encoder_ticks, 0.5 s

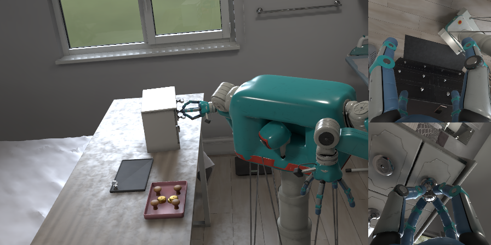R joints -29 1 124 87 110 -80 -57, -196 -672 178, 64 -77 0, -24 -19 95, 20, tips 0 -17 122, 17 0 123, 0 16 122, -16 0 122. L joints 67 65 -41 125 -81 109 -16, 371 256 273, -1 2 -100, 0 -100 -2, 126, tips 0 73 123, 73 0 123, 0 -73 123, -73 0 123. Torso joints 520. Base. Camera 1484 622 1065, -72 -56 -41, -57 81 -11
1719,2057,3460,3039,3299,1137,1405,20,0,-17,122,17,0,123,0,16,122,-16,0,122,2810,2787,1582,3471,1131,3285,1868,126,0,73,123,73,0,123,0,-73,123,-73,0,123,520,0,0,2048

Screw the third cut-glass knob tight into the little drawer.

1697,2042,3420,3043,3326,1169,1736,5,0,1,112,-10,0,106,0,-10,105,9,0,106,2810,2786,1581,3470,1131,3285,1868,126,0,73,123,73,0,123,0,-73,123,-73,0,123,520,0,0,2048
